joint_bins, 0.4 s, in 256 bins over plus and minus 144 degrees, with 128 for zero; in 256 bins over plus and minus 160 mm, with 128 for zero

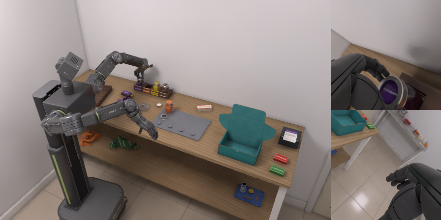R joints 124 26 -112 95 85 -67 71, 576 -64 311, 0 0 -100, 100 0 0, 81, tips 13 -10 103, 18 89 104, 3 90 105, -11 90 102, -24 88 86. L joints 13 105 -65 58 95 -66 110, 128 809 110, 0 0 -100, 83 -56 0, 56, tips 13 -5 104, 20 -74 106, 5 -73 105, -8 -34 55, -18 -32 50. Torso joints 751. Base. Camera 1091 -1155 1348, -29 76 -59, 94 34 -2

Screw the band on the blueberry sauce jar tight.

128 128 128 128 128 128 128 255 128 128 128 128 128 128 128 128 128 128 128 128 128 128 128 128 127 129 127 128 126 129 134 129 122 128 128 130 128 128 131 128 128 128 128 128 128 128 128 128 128 128
